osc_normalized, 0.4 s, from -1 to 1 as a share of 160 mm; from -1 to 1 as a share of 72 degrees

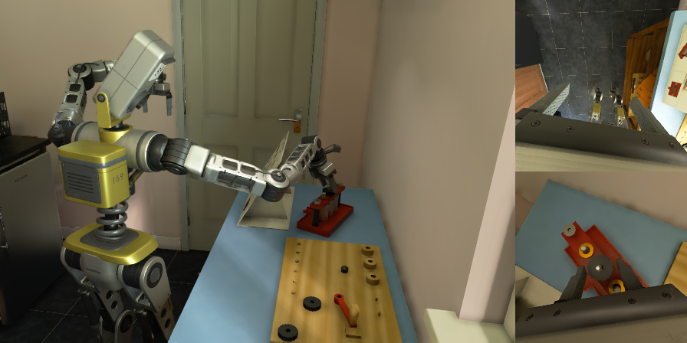R 538 -573 1012, 40 -30 -87, -60 -80 0, 54. L 498 179 1227, 0 0 -100, 0 -100 0, 110. Base. Camera -961 -894 1626, 87 36 -35, 39 -92 3

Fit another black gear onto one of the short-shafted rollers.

[-0.419, -0.091, 0.220, -0.016, 0.002, -0.164, -0.12, 0.000, 0.000, 0.000, 0.000, 0.000, 0.000, -1.00, 0.000, 0.000, 0.000]
